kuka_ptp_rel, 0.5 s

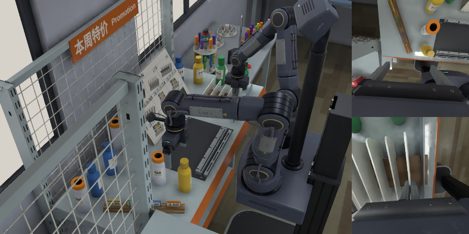R joints 8 16 -19 121 -21 37 81, 340 -354 71, 0 0 -100, -100 0 0, 3. L joints 6 -6 -2 101 -20 82 -6, 336 345 291, 0 0 -100, 0 -100 0, 110. Torso joints 541. Base. Camera -113 1234 1278, 35 -69 -64, -90 -43 -2

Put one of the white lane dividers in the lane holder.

R: PTP_REL {A1 -13.38, A2 -10.36, A3 7.99, A4 -0.03, A5 -1.83, A6 16.92, A7 6.57}
R: GRIP(0.3)
L: PTP_REL {A1 -0.02, A2 0.14, A3 0.02, A4 -0.10, A5 -0.01, A6 0.02, A7 0.05}
